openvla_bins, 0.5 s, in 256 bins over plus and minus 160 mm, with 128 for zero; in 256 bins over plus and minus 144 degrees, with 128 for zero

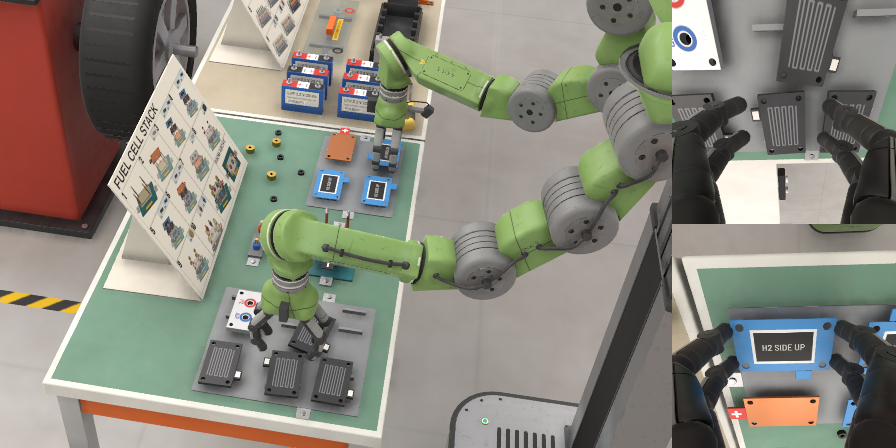R 114 -163 2079, -5 74 67, -16 66 -74, 92, tips 18 -54 147, 18 54 147, -18 54 147, -18 -54 147. L -81 203 1602, -4 74 67, 98 17 -12, 69, tips 19 43 147, 18 -42 146, -18 -42 146, -18 43 147. Base. Camera 1296, 5 -74 -67

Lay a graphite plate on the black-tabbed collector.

128 128 128 128 128 128 156 128 128 128 128 128 128 128 128 128 128 128 128 126 133 124 128 125 125 140 128 128 128 128 128 128 128 128 128 128 128 128 128 128 128
